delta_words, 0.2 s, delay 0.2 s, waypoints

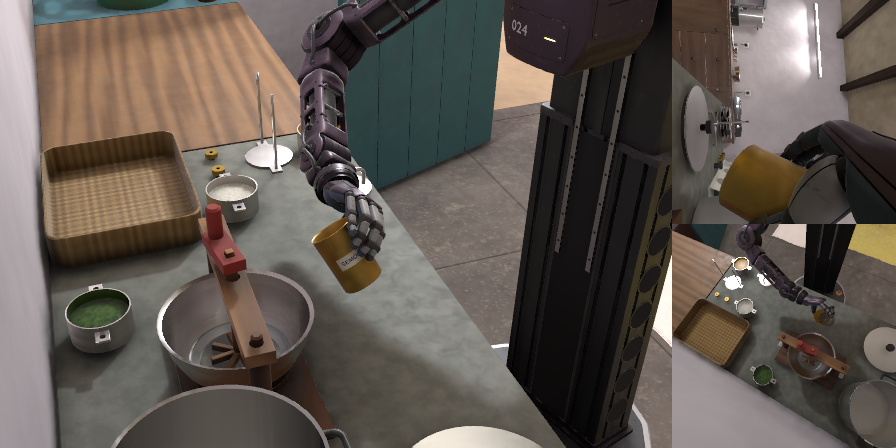R 12 632 886, -23 46 -86, 70 -53 -48, 52, tips 16 5 105, 18 71 106, 4 69 105, -11 68 102, -22 74 92. Base. Camera 782, -1 55 84, 100 1 0

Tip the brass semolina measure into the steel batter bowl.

R left 20 up 20 near 50 cw 16 tipright 9 close 14t499524497i500487499m500495499r500497500l499502499 B500500500
